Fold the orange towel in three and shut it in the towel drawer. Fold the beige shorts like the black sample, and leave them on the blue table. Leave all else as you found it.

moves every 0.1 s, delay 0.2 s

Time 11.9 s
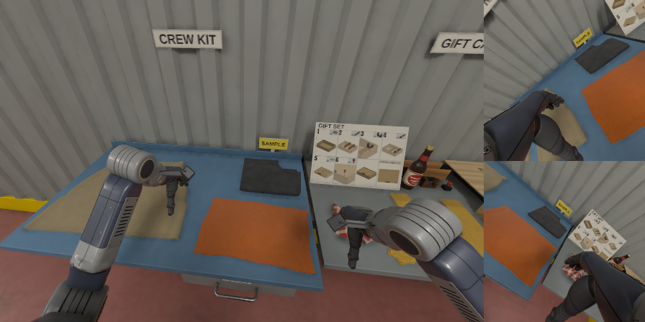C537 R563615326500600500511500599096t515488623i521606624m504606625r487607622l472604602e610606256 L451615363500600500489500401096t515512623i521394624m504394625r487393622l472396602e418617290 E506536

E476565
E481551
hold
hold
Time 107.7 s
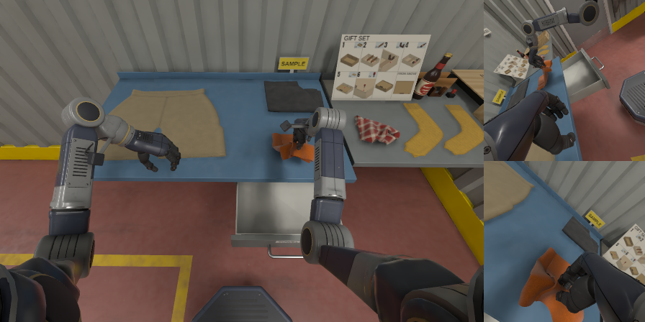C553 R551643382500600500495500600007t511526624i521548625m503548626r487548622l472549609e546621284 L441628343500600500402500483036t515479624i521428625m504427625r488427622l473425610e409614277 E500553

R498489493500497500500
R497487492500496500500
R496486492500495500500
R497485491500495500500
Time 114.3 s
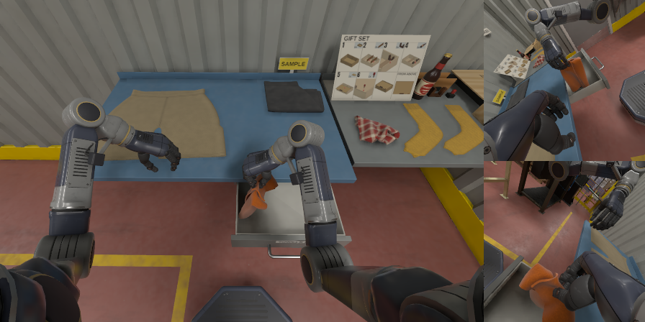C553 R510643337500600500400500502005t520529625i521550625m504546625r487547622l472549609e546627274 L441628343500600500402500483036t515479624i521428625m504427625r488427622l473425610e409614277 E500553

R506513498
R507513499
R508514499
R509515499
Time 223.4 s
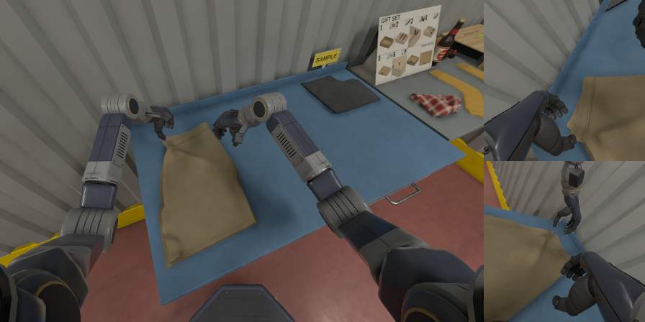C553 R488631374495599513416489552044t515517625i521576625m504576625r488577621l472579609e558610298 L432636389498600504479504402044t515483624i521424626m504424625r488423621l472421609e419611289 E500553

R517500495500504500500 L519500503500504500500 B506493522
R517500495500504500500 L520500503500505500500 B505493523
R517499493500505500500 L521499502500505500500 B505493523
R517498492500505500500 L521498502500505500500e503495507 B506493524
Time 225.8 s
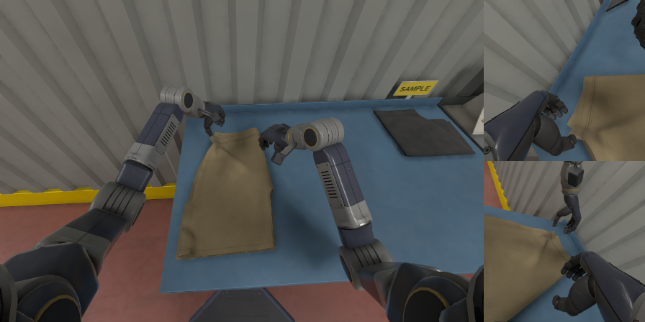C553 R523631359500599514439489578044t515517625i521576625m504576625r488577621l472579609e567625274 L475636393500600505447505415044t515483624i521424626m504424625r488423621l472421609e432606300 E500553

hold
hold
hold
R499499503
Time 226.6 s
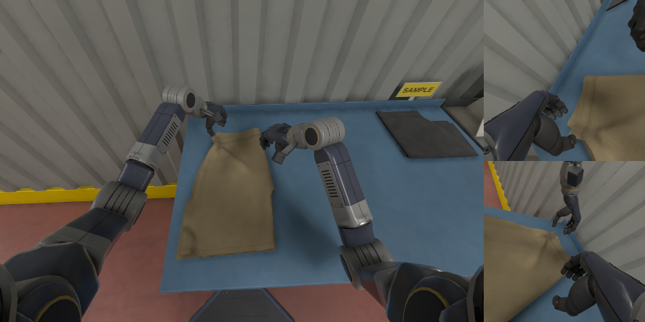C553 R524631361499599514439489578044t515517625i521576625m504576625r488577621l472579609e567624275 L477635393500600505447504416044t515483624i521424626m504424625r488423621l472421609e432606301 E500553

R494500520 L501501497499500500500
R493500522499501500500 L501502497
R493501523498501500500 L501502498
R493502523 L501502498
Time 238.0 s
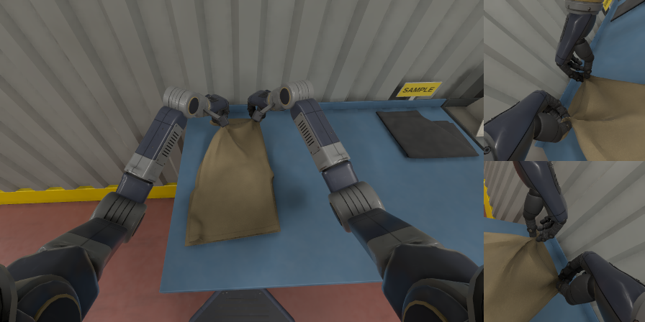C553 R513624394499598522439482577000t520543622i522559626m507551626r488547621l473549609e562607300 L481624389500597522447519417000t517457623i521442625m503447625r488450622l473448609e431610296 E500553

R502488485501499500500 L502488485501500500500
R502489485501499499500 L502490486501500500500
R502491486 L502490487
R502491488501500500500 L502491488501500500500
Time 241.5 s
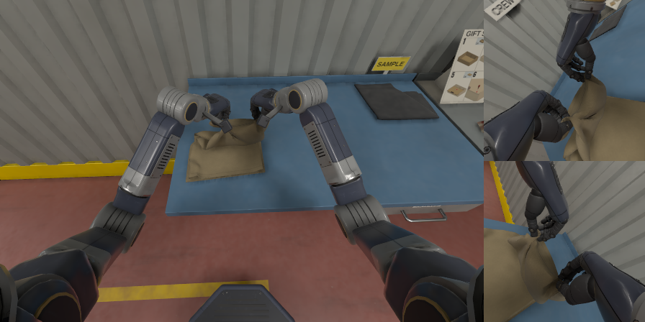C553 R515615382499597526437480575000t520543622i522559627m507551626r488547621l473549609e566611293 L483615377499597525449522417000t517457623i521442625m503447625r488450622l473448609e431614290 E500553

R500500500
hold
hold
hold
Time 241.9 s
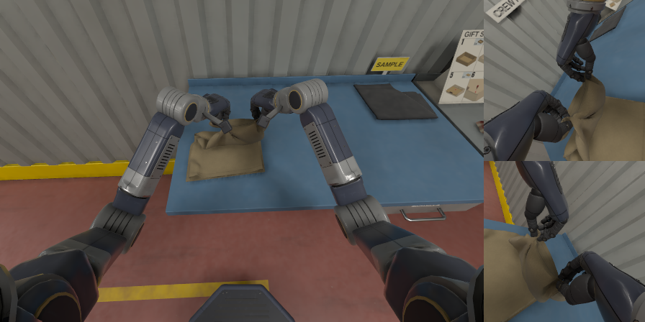C553 R515615383499597526437479575000t520543622i522559627m507551626r488547621l473549609e566612294 L483615377499597526449522417000t517457623i521442625m503447625r488450622l473448609e430614292 E500553

R501499495501500500500 L500499495501500500500
R501501493 L501501493
R501502491502500500500 L501502492502500500500
R501502489503500500500 L501503490503500500500
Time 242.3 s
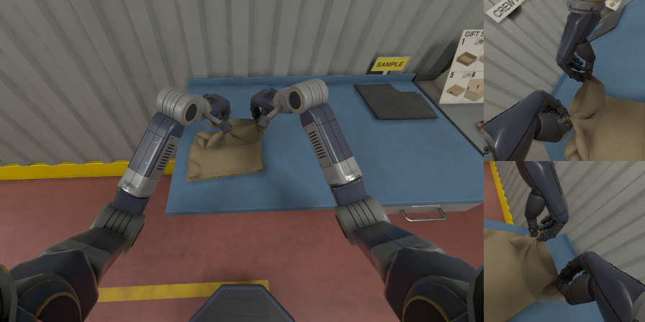C553 R515615382499596527437479575000t520543622i522559627m507551626r488547621l473549609e566613293 L483615377499596526449522417000t517457623i521442625m503447625r488450622l473448609e431615290 E500553

R502503488503500500500 L501504487503499500500
R502505486503499500500 L502505486503499500500
R502506484504499500500 L503506485504500500500
R502507484504500500500 L502507484505500500500
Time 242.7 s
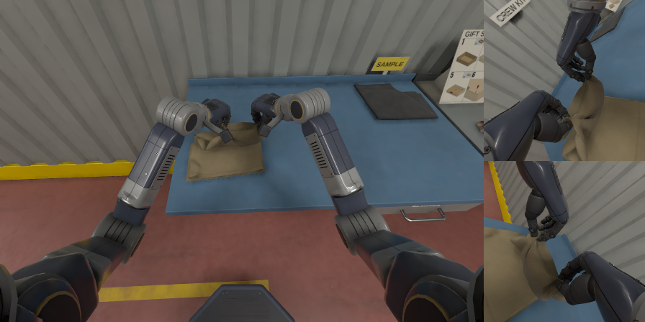C553 R515616378499595530437476574000t520543622i522559627m507551626r488547621l473549609e566617287 L483617372499595530449526418000t517456623i521442625m503447625r488450622l473448609e431619285 E500553

R502508484504500500500 L502508484505500501500
R502510483505499500500 L502510483504500501500
R502511483505499500500 L502511484504500500500
R502511484504500500500 L502511485505499500500
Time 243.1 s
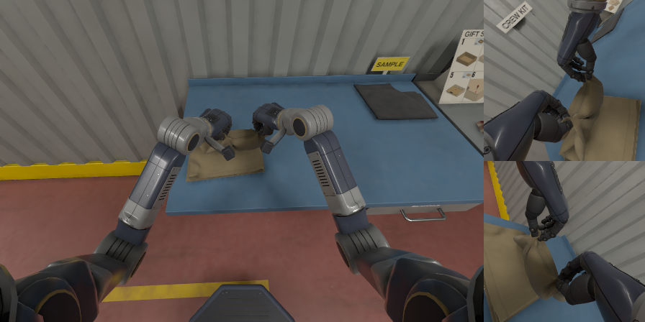C553 R516619372499593536437472572000t520543622i522559627m507552626r488547621l473549609e566622280 L484620367499593536449531419000t517456623i521442625m503447625r488450622l473448609e432624277 E500553

R502512486504500499500 L502512485505499500500
R502513487504499499500 L501513486504500500500
R502514487504499500500 L501514488503500500500
R502515488503500500500 L501514489503499500500
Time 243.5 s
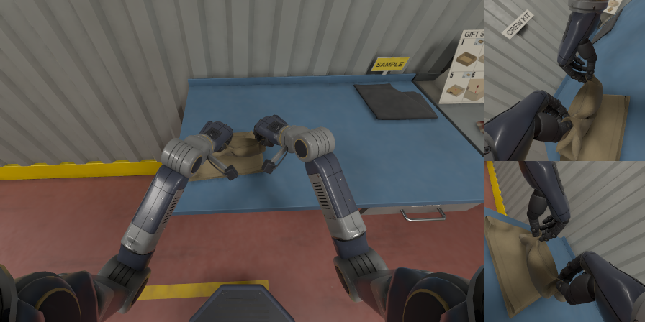C553 R517625366499591542436467569000t520544622i522559627m507552626r488547621l473549609e564628269 L485625361499590543450536421000t517456623i521442625m503447625r488450622l473448609e435629265 E500553

R501514489503500500500 L501514489503499500500
R501513490503499500500 L501513491503500500500
R501512492502499500500 L501512492502500500500
R501511494502500500500 L500511493502499500500
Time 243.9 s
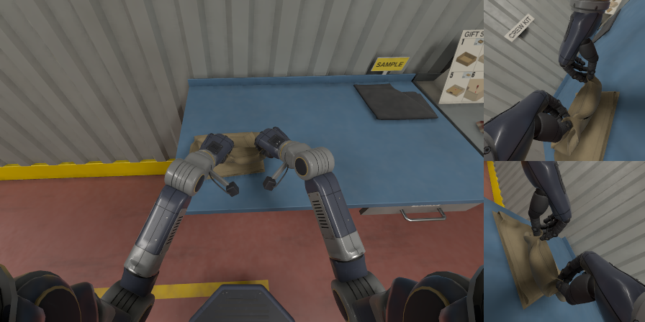C553 R518631361499588547436463567000t520544622i522559627m507552626r488547621l473549609e561631258 L485631357498588547450540423000t517456623i521442625m503447625r488450622l473448609e439632253 E500553

R501509495 L500508495
R501506496501500500500 L500506497501500500500
R500503497 L500503498501500500500
hold
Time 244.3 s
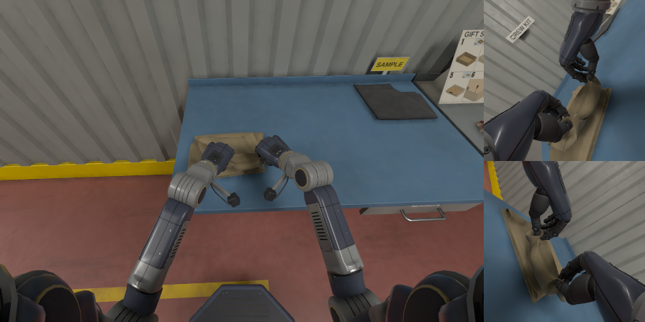C553 R518636359498587549435461566000t520544622i522559627m507552626r488547621l473549609e558632251 L486636354498587549451542424000t517456623i521442625m503447625r488450622l473448609e442633246 E500553

hold
hold
R500501498 L500501498
R500503497501500500500 L500504497
R501505496 L500506496501500500500
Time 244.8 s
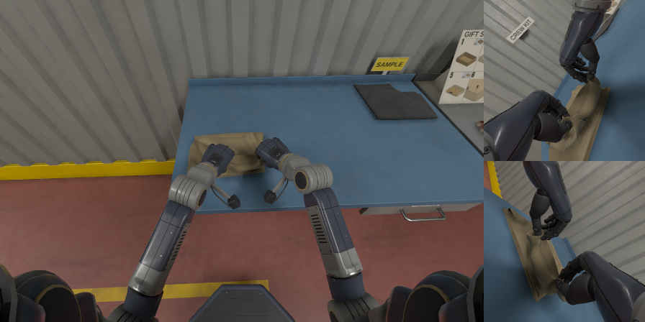C553 R518637358498587550435461565000t520544622i522559627m507552626r488547621l473549609e558633249 L486637354498587550451543424000t517456623i521442625m503447625r488450622l473448609e443633244 E500553

R501507496 L500507495
R501509495501500500500 L500509494501500500500
R500510494 L500510495
R500511494501500500500 L500510494501500500500
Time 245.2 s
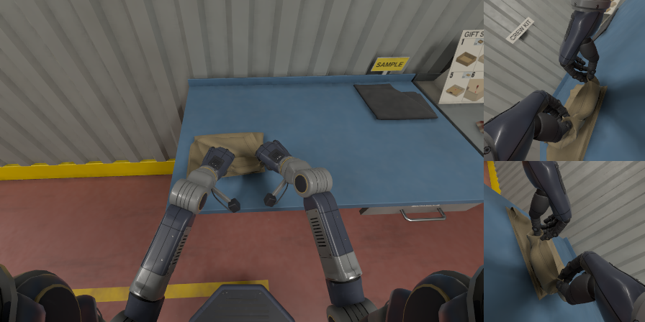C553 R518639357498586550435461565000t520544622i522559627m507552626r488547621l473549609e556633247 L486639353498586550451543424000t517456623i521442625m503447625r488450622l473448609e444633241 E500553

R501510494 L500510494502500500500
R501509494501500500500 L500510494
R500508495 L500509495
R500507496501500500500 L500506496
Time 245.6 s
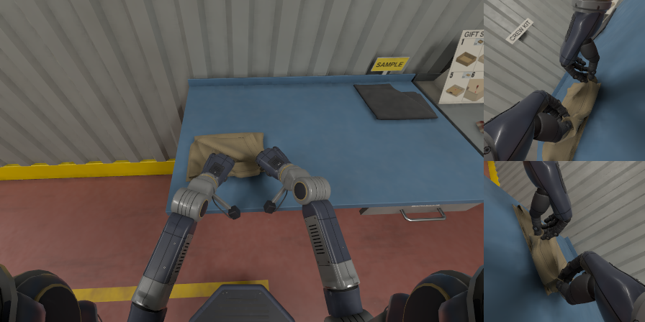C553 R518644355498586552435460564000t520544622i522559627m507552626r488547621l473549609e554633242 L486644351498585552451545425000t517456623i521442625m503447625r488450622l473448609e447632235 E500553

R501505497 L500504497
hold
hold
hold
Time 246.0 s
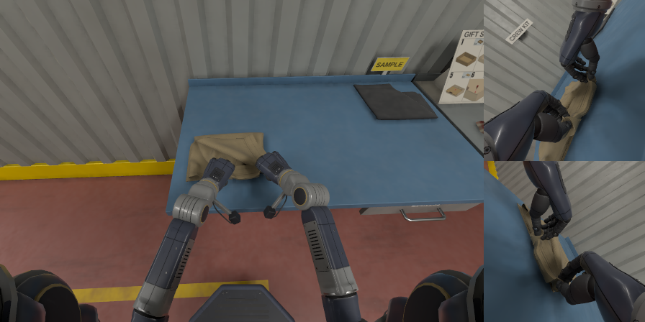C553 R519647354498585553435459564000t520544622i522559627m507552626r488547621l473549609e552633238 L486647349498585553451545426000t517456623i521442625m503447625r488450622l473448609e449632232 E500553

hold
R500500498t500532481i497475488 L500500498501500500500t504466479l500499500
R500499497t499521489i498482492m497494495r499506501l498506501 L500499497t502477487i499513494m501505496r500495500l499495501
R500499497t496498499i499500498m498507499r499515501l498516501 Lt500502498i500498499m501492499r499485501l497487501
R500499497t495480503i498510499m498519500r499522501l500522500 L500498497t499520501i500489500m501487499r500482500l499483501
R500498497t495476503i499512499m499518500r500517500 L500498497t498523502i500487501m500484500r500488499
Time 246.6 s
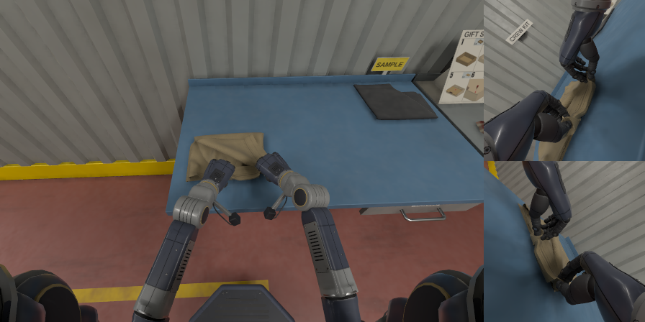C553 R519647353498585553435459564000t520544622i523559627m506552626r488548621l472550609e551633238 L486647349498585553451545426000t517456623i521441625m503446625r488449622l473446609e449632231 E500553

R500498497t497479502i499512499m499514500r501509499 L500498497t498521502i500489501m500487501r501491499l501492499
R501498497t499492500i500505500m500505500r501505499l501504499 L499498497t499508501i500496501m500494501r500495500l501495499
R501497497t500499500i500501500 L499497497t500501500
R500497498 Li500501500
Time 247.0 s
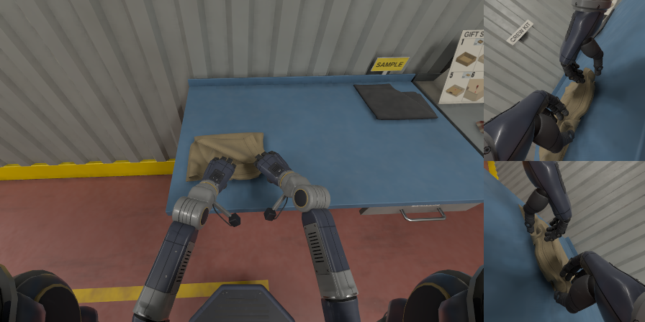C553 R519647353498585553435459564033t515523624i521571625m504570625r487569622l472572610e551633237 L486647348498585553451546426032t515477624i521429625m504430625r487431621l472430610e450631230 E500553

R500497498i500499500m500499500l500501500 L500497498
R500497498 L499497498
R501497498 L499497498
R501496498 L499497498
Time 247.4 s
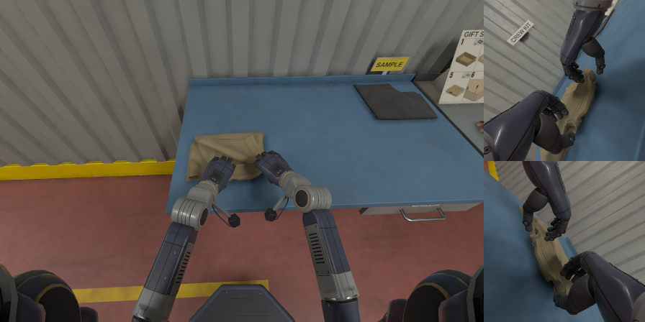C553 R519646352498585553435459564035t515522624i521572625m504572625r488572621l473574609e551633236 L486646347498585553451546426034t515478624i521429626m504428625r487428622l472427609e450631230 E500553

R501496498 L499496498
R500496499498500500500 L499496499498500500500
R500495499496501500500 L499495499495500499500
R501494500495501500500 L499494500494499499500
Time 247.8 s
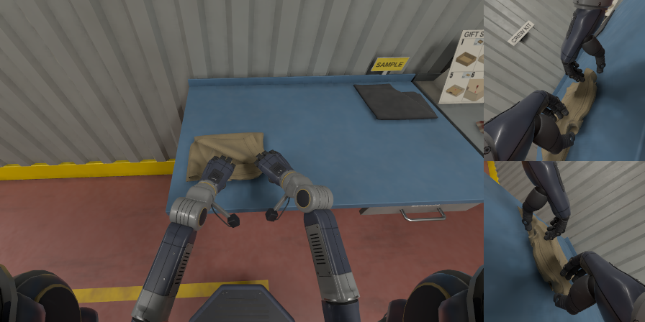C553 R519644351498585552435459564035t515522624i521571625m504571625r488572621l473574609e551633237 L485644347498585553451545426034t515478624i521429625m504428625r487428622l472427609e450631230 E500553

R501494500494501500500 L499493500494499500500
R501492500493501500500 L499492499494500500500
R501491499494501500500 L499492499494500499500
R501491499494501500500 L498491499494500499500
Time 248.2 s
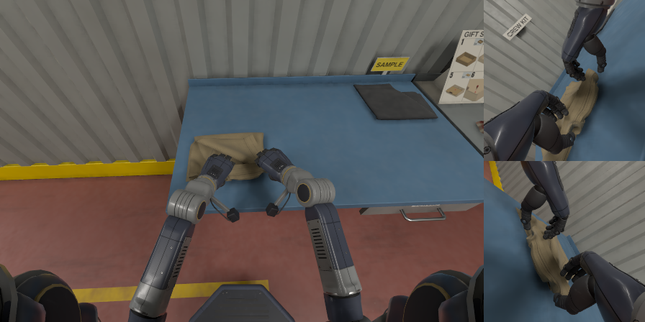C553 R520643351499589546436464568035t515522624i521571625m504571625r488572621l473574609e553633241 L485642347498589546452540422034t515478624i521429625m504428625r487428622l472427609e448632235 E500553

R501491499494501500500 L498490499494500500500
R502490500494501500500 L498490500493499500500
R502489500493501501500 L499490500493499500500
R502489500493501501500 L498489500494500500500
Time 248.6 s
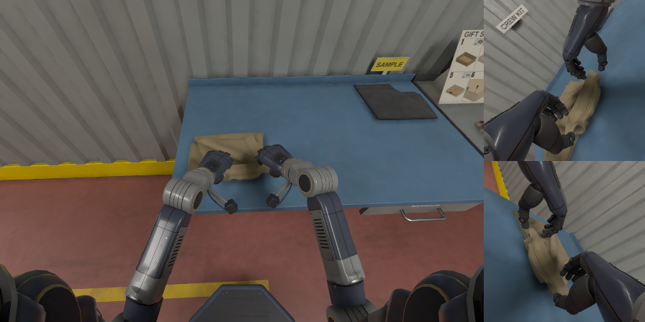C553 R520639351499593538437470572035t515522624i521571625m504571625r488572621l473574609e557633248 L484639346499593538452533419034t515478624i521429625m504428625r487428622l472427609e444633242 E500553

R501490500494501500500 L498489500495500499500e487497523
R501493500 L499493499497500499500e490498515
Le497499506
hold
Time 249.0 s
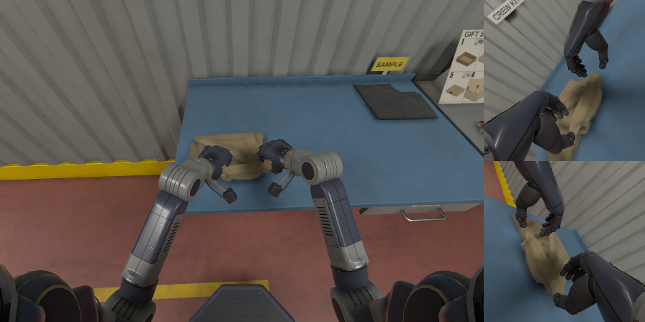C553 R521635351499596528438477575035t515522624i521571625m504571625r488572621l473574609e560631256 L484635346499596529453525416034t515478624i521429625m504428625r487428622l472427609e439632252 E500553

hold
R500499501498500500500 L500499502498500500500
R500499503496500500500 L500499504496500500500
R500500506495500500500e510494517 L501500507495501500500
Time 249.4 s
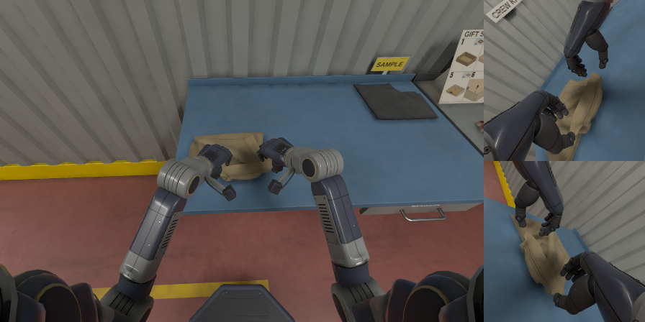C553 R521634351499596528438478576035t515522624i521571625m504571625r488572621l473574609e561631257 L484634346499596528453524415034t515478624i521429625m504428625r487428622l472427609e438632253 E500553

R500500507494500500500 L502500508494501500500
R501500508492501499500 L503500509492501500500
R500500509491501500500 L503500510491501500500
R501500510490500500500 L503500511490502499500
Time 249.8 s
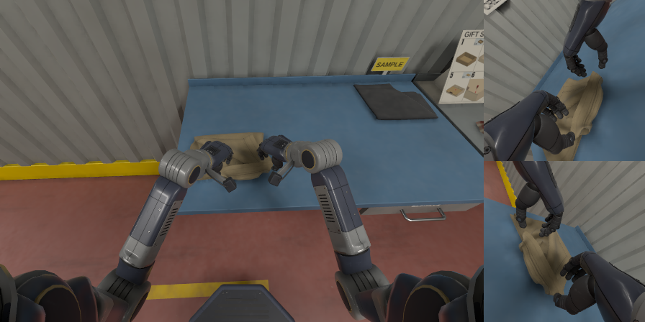C553 R521634353499598520439484577035t515522624i521571625m504571625r488572621l473574609e564629264 L484634349500598520452518414034t515478624i521429625m504428625r487428622l472427609e435630262 E500553

R500500510489500500500 L503500512489502499500
R500500510488501499500 L502500512488502499500
R500501510488501499500 L502501511487502500500
R500501509487500500500 L502502510487502500500
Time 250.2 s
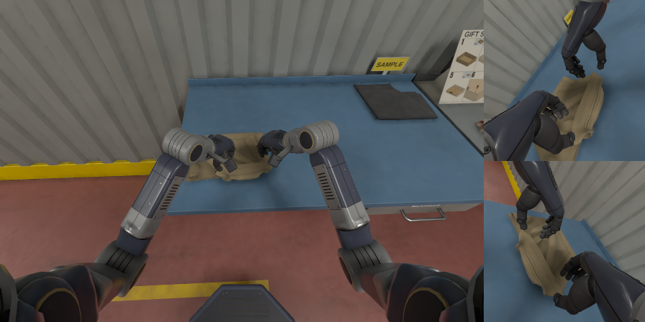C553 R522635357500600505439496579035t515522624i521571625m504571625r488572621l473574609e567624275 L486635353500600505450504414034t515478624i521429625m504428625r487428622l472427609e432625276 E500553

R501501508487500500500 L502502509488501499500
R500502507489500500500 L501502507489501499500
R499504505491500500500 L501504505490501499500
R500507504493501500500 L500507503492501499500
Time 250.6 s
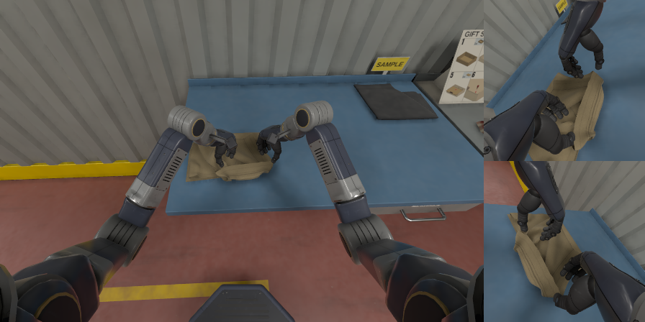C553 R522636361501599485440512579035t515522624i521571625m504571625r488572621l473574609e568617287 L487636357501599485448488416034t515478624i521429625m504428625r487428622l472427609e432618287 E500553

R500509503494501500500 L500510503494501500500
R500511502494500499500 L500513502495501500500
R500512502495500499500 L500513502496500500500
R499511502496500500500 L500512501496500499500
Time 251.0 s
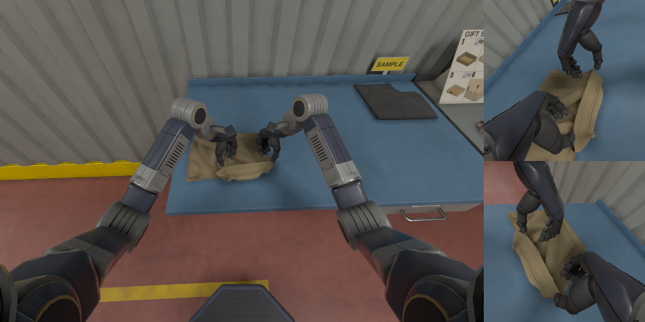C553 R522639363501596473440522577035t515522624i521571625m504571625r488572621l473574609e567613292 L487639359501596472446477419034t515478624i521429625m504428625r487428622l472427609e433614292 E500553

R499510501497500500500 L500511500497501499500
R500508500498500500500 L500509500498500500500
R500505499498500500500 L500507499498500500500
R500503497 L500503497
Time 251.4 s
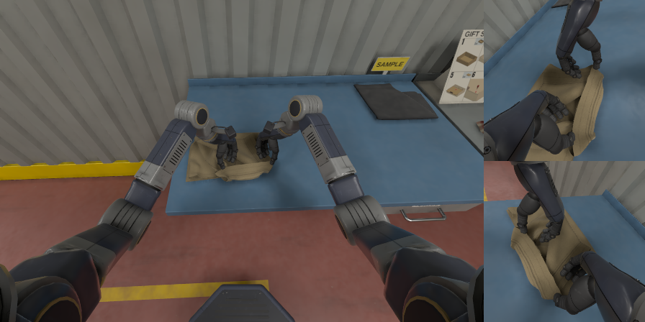C553 R522644363501594466440528575035t515522624i521571625m504571625r488572621l473574609e565612294 L487645360501594466445472421034t515478624i521429625m504428625r487428622l472427609e435614293 E500553

R500501495 L500501495
R500500493 L500500493
R501500492 L500500492
R501501490 L500499491
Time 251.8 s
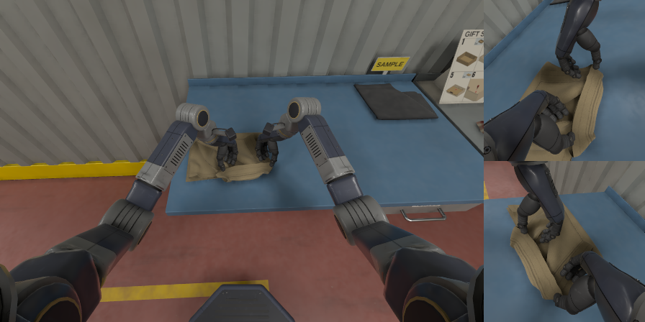C553 R521646363501593464440529574035t515522624i521571625m504571625r488572621l473574609e565612294 L487647359502593464445471422034t515478624i521429625m504428625r487428622l472427609e435614293 E500553

R501500489 L500500489
R501500488 L500500488
R500501487 L500500487
R500501486 L500501486
